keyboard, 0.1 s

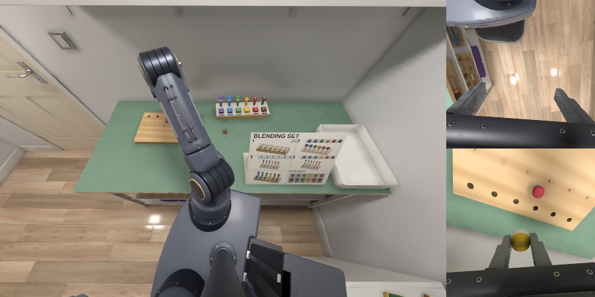R -328 608 683, -13 95 28, -90 0 -43, 29. L -350 480 -190, 0 100 0, -26 0 -97, 110. Base. Head -75 60. Camera 1588, 0 87 50, 100 0 0

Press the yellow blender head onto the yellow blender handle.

R> d24 r2 w5 e1 x11
